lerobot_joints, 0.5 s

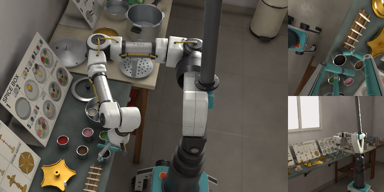R joints 96 2 -92 113 -105 96 -60, 362 123 36, 25 -4 -97, 95 -16 26, 69, tips 0 53 155, 30 17 199, -30 17 199. Torso joints 248. Camera 246 1029 1479, 0 -66 -76, -99 -9 8
{"j1.pos": 96.2, "j2.pos": 2.0, "j3.pos": -92.5, "j4.pos": 113.4, "j5.pos": -105.3, "j6.pos": 95.9, "j7.pos": -59.6, "grip.pos": 39, "thumb_x.pos": 0.0, "thumb_y.pos": 53.5, "thumb_z.pos": 154.6, "index_x.pos": 30.4, "index_y.pos": 17.3, "index_z.pos": 199.4, "middle_x.pos": -29.7, "middle_y.pos": 17.3, "middle_z.pos": 199.5, "t1.pos": 248.5}

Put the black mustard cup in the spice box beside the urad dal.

{"j1.pos": 96.2, "j2.pos": 2.0, "j3.pos": -92.5, "j4.pos": 113.4, "j5.pos": -105.3, "j6.pos": 95.9, "j7.pos": -59.6, "grip.pos": 29, "thumb_x.pos": 0.0, "thumb_y.pos": 53.6, "thumb_z.pos": 154.4, "index_x.pos": 13.0, "index_y.pos": 12.4, "index_z.pos": 197.4, "middle_x.pos": -12.8, "middle_y.pos": 13.1, "middle_z.pos": 197.4, "t1.pos": 248.5}
